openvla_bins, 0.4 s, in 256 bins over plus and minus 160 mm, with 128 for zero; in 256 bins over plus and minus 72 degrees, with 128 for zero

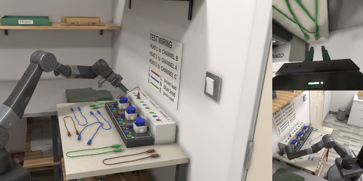R -58 5 1801, 69 66 29, -11 -31 95, 27. Base. Camera 636, 4 -95 -31

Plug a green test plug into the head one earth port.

137 157 138 128 131 131 62 128 128 128
